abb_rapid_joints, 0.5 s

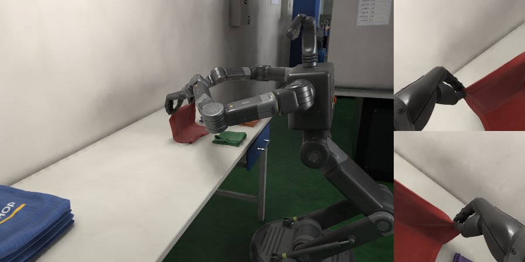R joints 92 32 -84 91 37 -67 67, 664 -117 952, 31 0 -95, 95 1 31, 0, tips 15 39 124, 22 51 126, 5 51 125, -13 47 121, -27 49 110. L joints 80 27 -66 91 29 -75 58, 663 106 957, 31 0 -95, -95 0 -31, 0, tips 18 -39 125, 22 -54 127, 7 -49 125, -13 -47 122, -28 -49 110. Torso joints 228. Base. Camera -117 1490 1405, 40 -85 -33, -91 -41 -3
T_ROB_R: MoveAbsJ [92.0,32.1,-84.0,91.1,37.5,-67.0,67.0], vmax, fine, tool0;
T_ROB_R: g_MoveTo 0.0;
T_ROB_R: Set_thumb [15.1,39.4,124.1];
T_ROB_R: Set_index [22.2,51.5,126.0];
T_ROB_R: Set_middle [5.0,50.7,125.2];
T_ROB_R: Set_ring [-12.8,47.2,121.3];
T_ROB_R: Set_little [-27.2,48.8,109.6];
T_ROB_L: MoveAbsJ [79.9,27.5,-65.6,90.6,29.3,-75.2,57.5], vmax, fine, tool0;
T_ROB_L: g_MoveTo 0.0;
T_ROB_L: Set_thumb [17.6,-38.8,125.3];
T_ROB_L: Set_index [21.9,-53.6,126.6];
T_ROB_L: Set_middle [7.0,-49.1,125.5];
T_ROB_L: Set_ring [-12.8,-47.1,121.9];
T_ROB_L: Set_little [-27.8,-49.3,109.6];
Set_torso [228.5];
Set_base [0.0,0.0,0.0];

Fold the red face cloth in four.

T_ROB_R: MoveAbsJ [91.8,31.9,-84.0,90.4,37.4,-66.6,66.7], vmax, fine, tool0;
T_ROB_R: Set_thumb [20.9,78.8,100.8];
T_ROB_R: Set_index [18.1,26.7,113.0];
T_ROB_R: Set_middle [4.8,39.7,118.7];
T_ROB_R: Set_little [-27.1,48.8,109.6];
T_ROB_L: MoveAbsJ [79.8,27.2,-65.7,90.2,29.2,-75.0,57.5], vmax, fine, tool0;
T_ROB_L: Set_thumb [21.3,-82.2,99.9];
T_ROB_L: Set_index [18.5,-26.3,113.3];
T_ROB_L: Set_middle [4.8,-37.6,119.0];
T_ROB_L: Set_little [-27.8,-49.6,109.6];
Set_base [0.1,0.0,0.0];
